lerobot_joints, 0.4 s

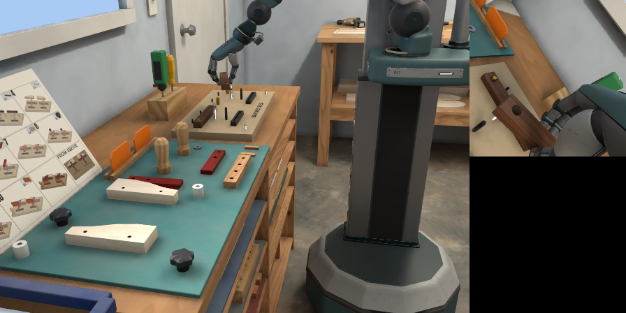R joints 82 29 112 1 -10, 151 -556 937, -10 -3 -99, 28 -96 0, 20, tips 15 29 124, 24 64 125, 5 64 125. Torso joints 636. Base. Camera 1552 -176 1284, -89 -23 -39, -23 97 -3
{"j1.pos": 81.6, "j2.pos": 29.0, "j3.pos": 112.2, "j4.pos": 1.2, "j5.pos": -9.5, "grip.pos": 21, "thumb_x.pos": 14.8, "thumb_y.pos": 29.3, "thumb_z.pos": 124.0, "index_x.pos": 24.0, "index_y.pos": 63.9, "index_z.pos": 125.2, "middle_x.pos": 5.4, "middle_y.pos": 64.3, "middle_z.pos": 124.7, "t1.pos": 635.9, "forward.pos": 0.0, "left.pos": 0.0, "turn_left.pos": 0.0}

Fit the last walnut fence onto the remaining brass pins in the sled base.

{"j1.pos": 90.2, "j2.pos": 33.9, "j3.pos": 106.6, "j4.pos": 1.5, "j5.pos": -9.8, "grip.pos": 5, "thumb_x.pos": 17.6, "thumb_y.pos": 59.4, "thumb_z.pos": 112.0, "index_x.pos": 21.3, "index_y.pos": 47.0, "index_z.pos": 119.2, "middle_x.pos": 5.3, "middle_y.pos": 49.9, "middle_z.pos": 118.3, "t1.pos": 635.8, "forward.pos": -0.2, "left.pos": 0.0, "turn_left.pos": 0.0}
